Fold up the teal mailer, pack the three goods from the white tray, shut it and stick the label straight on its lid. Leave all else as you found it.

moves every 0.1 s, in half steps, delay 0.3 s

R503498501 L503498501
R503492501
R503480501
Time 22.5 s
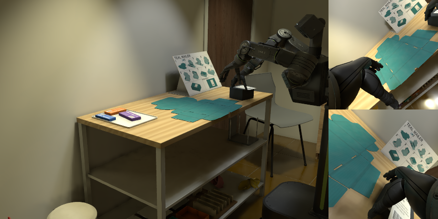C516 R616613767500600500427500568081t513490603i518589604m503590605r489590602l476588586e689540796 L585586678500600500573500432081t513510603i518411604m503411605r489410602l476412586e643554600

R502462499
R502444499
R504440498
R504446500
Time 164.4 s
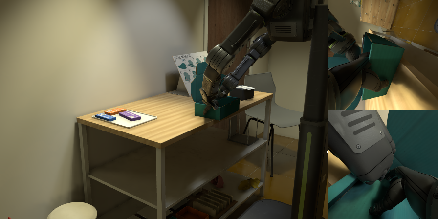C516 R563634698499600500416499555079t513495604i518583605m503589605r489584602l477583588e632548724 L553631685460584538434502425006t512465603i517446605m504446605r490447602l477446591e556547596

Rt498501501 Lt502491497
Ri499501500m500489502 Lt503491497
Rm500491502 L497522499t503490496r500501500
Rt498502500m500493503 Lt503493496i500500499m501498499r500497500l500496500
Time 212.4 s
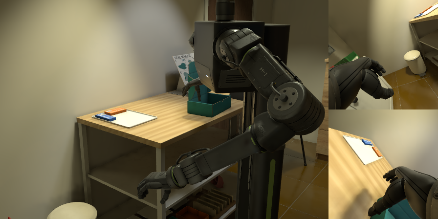C516 R530608683484597518413478545080t513493604i518586605m503585605r490586602l476585587e602571606 L490633476480595526588529462044t513489605i518432605m503432606r490432602l477431592e570553430

R252500584533532573500e322594570
R261508593523552551500e301576569
R270520593512564523500e287552568
R285534582498568492500e282522568
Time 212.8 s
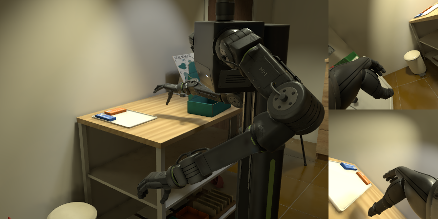C516 R489609693438572533435430531080t513493604i518586605m503585605r490586602l476585587e583589616 L490633476480595526588529462044t513489605i518432605m503432606r490432602l477431592e570553430

R306542566486562462500e288490570
R336544546476550438500e303462568
R367538527469536421500e321440565
R401524510464522413500e344426560
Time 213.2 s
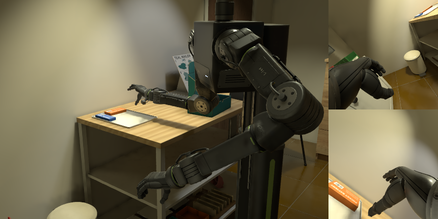C516 R450612710446561558459421545080t513493604i518586605m503585605r490586602l476585587e548600628 L490633476480595526588529462044t513489605i518432605m503432606r490432602l477431592e570553430

R436508499461508412500e368418554
R464494492461498419500e395418546
R484484488464494433500e418426538
R497480490470492448500e441438530
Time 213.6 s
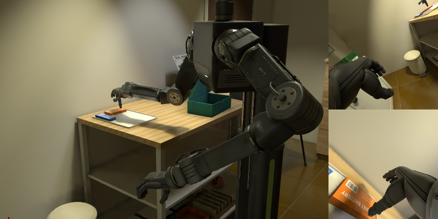C516 R429620715491585552442453567080t513493604i518586605m503585605r490586602l476585587e516592639 L489633477480595526588529462044t513489605i518432605m503432606r490432602l477431592e570553430

R502482492476492465500
R504488495484494479500
hold
hold
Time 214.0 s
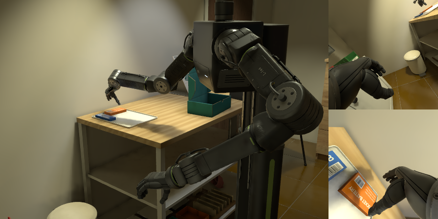C516 R427618712524591534429492570080t513493604i518586605m503585605r490586602l476585587e500579646 L490633477480595526588529462044t513489605i518432605m503432606r490432602l477431592e570553430

hold
hold
hold
R503498501
R504496500
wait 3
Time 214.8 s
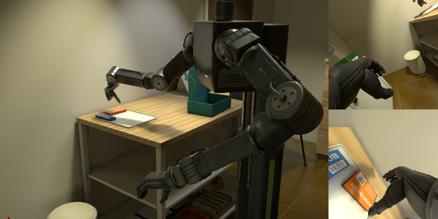C516 R427617712529591530428500569080t513493604i518586605m503585605r490586602l476585587e498576647 L490633477480595526588529462044t513489605i518432605m503432606r490432602l477431592e570553430

R504510498t499503500i500498500m500498500r500498500l500501499
R504524498t499505500i500495500m500495500r500496500l500500501
R504542498i500496500m500501500r500495500l500499501
R504554500t500507501i500497500m500499500l500496502
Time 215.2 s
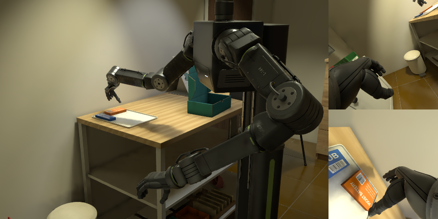C516 R427617712529591530428500569080t513493604i518586605m503585605r490586602l476585587e498576647 L490633477480595526588529462044t513489605i518432605m503432606r490432602l477431592e570553430

R504558500t500501500i500499500m500498500r500499500l500501499
R504554500t500506501i500497501m500497500l500498501
R504542498t500498500i501500500m500498500
R504528498i500501500l500499501
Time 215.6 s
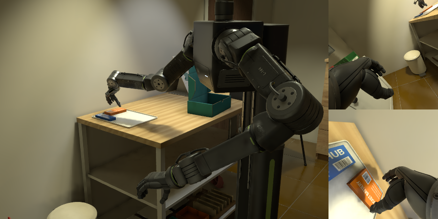C516 R428624712529591530428500569070t512500605i518581605m503584605r490581602l476583588e498576647 L490633477480595526588529462044t513489605i518432605m503432606r490432602l477431592e570553430

R502514499l500498501
hold
hold
hold
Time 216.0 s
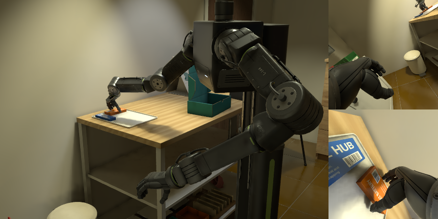C516 R428632712529591530428500569069t512499605i518580606m504581605r490581602l476583588e496576646 L490633477480595526588529462044t513489605i518432605m503432606r490432602l477431592e570553430

Rt500501500i501498500m500497500r500498500
Rt500507500i501493500m500492500r500492500l500496502
Rt500510500i500489500m500488500r500489500l500492503
Rt500510500i500489500m500489500r500489500l501491502
Rt500498500i500501500m500495500r500495500l501493501
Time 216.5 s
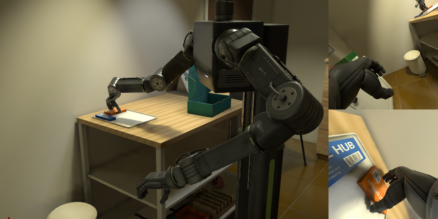C516 R428632712529591530428500569068t512499605i517580606m504579605r490580602l476581589e496576646 L490633476480595526588529462044t513489605i518432605m503432606r490432602l477431592e570553430

Rt500505500i501499500m500499499l500497500
Rt500514499i500495500m500497499
Rt501523498i500490500m500496499
Rt501519498m500493499
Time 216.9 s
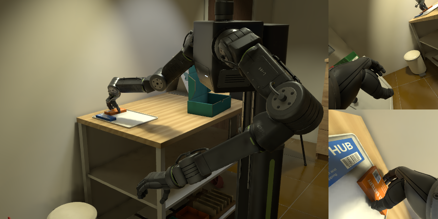C516 R428632712529591530428500569057t513503605i517575605m503572606r490569602l477571592e496576646 L490633477480595526588529462044t513489605i518432605m503432606r490432602l477431592e570553430

Rt501519498i500487500m500489499r500497500l500497500
R502496499500502500500m500488499
R502480499t501519497
R502460499
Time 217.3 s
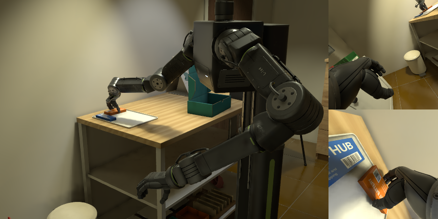C516 R428632712529591530428500569053t512508605i517574605m503574605r490569602l477571592e496576646 L490633476480595526588529462044t513489605i518432605m503432606r490432602l477431592e570553430

R503428501505500504500
R504404500509500509500t501520497m501493499
R505382497516500516500
R507370496521500523500
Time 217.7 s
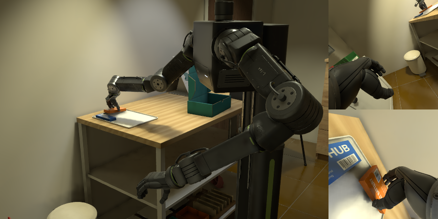C516 R428628712529591530428500570051t513508605i518573606m503570605r490566602l477568592e497576646 L489633477480595526588529462044t513489605i518432605m503432606r490432602l477431592e570553430

R507364496526500527500
R507362496530500529500
R505362497531500531500
R504362495531500531500
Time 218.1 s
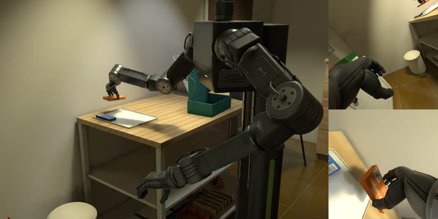C516 R428609711520590539429486569051t513508605i518574606m503570605r490566602l477568592e503580647 L490633477480595526588529462044t513489605i518432605m503432606r490432602l477431592e570553430

R505362497531500531500
R505362497531500531500
R505364497532500533500e506492515
R505364497532500533500e501488515
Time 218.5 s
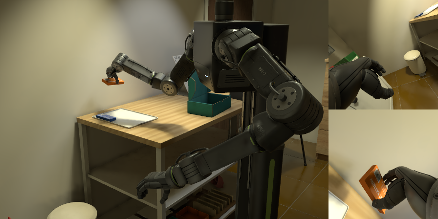C516 R428585711504584554433462564051t513508605i518574606m503570605r490566602l477568592e509582649 L490633477480595526588529462044t513489605i518432605m503432606r490432602l477431592e570553430

R508368498531502531500e500486516
R515376499529502528500
R534394500527502520500
R558418503525502512500
